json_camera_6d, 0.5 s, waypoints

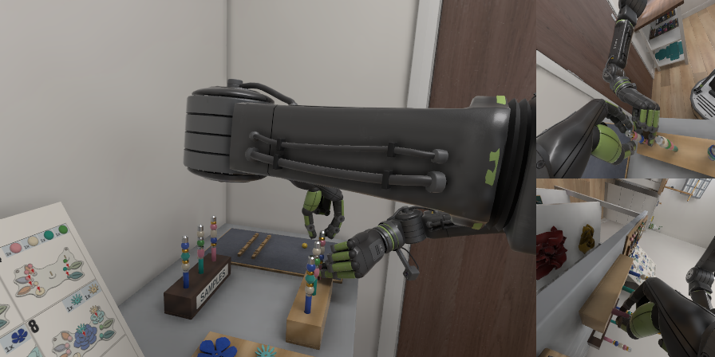R 113 194 699, -90 28 34, -29 19 -94, 0, tips 16 35 124, 17 55 126, 7 45 62, -10 43 56, -22 41 51. L 110 111 687, -4 98 21, -94 3 -33, 21, tips 14 -29 124, 23 -65 125, 6 -65 125, -10 -42 63, -21 -39 58. Base. Camera 404, 3 -98 -21
{"right": {"position": [0.113, 0.194, 0.699], "rotation": [0.327, 0.941, 0.088, -0.291, 0.189, -0.938], "gripper": 0.000, "thumb": [0.016, 0.035, 0.124], "index": [0.017, 0.055, 0.126], "middle": [0.007, 0.045, 0.062], "ring": [-0.010, 0.043, 0.056], "little": [-0.022, 0.041, 0.051]}, "left": {"position": [0.110, 0.111, 0.687], "rotation": [0.332, 0.208, -0.920, -0.942, 0.029, -0.333], "gripper": 0.021, "thumb": [0.014, -0.029, 0.124], "index": [0.023, -0.065, 0.125], "middle": [0.006, -0.065, 0.125], "ring": [-0.010, -0.042, 0.063], "little": [-0.021, -0.039, 0.058]}, "base": [0.000, 0.000, 0.000]}

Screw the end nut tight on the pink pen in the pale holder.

{"right": {"position": [0.113, 0.194, 0.700], "rotation": [0.327, 0.941, 0.087, -0.292, 0.188, -0.938], "gripper": 0.000, "thumb": [0.019, 0.050, 0.119], "index": [0.019, 0.040, 0.120], "middle": [0.007, 0.045, 0.062], "ring": [-0.010, 0.043, 0.056], "little": [-0.021, 0.041, 0.051]}, "left": {"position": [0.111, 0.111, 0.686], "rotation": [0.898, 0.127, -0.422, -0.439, 0.169, -0.883], "gripper": 0.021, "thumb": [0.014, -0.029, 0.124], "index": [0.024, -0.064, 0.125], "middle": [0.006, -0.064, 0.125], "ring": [-0.010, -0.042, 0.065], "little": [-0.021, -0.039, 0.059]}, "base": [0.000, 0.000, 0.000]}
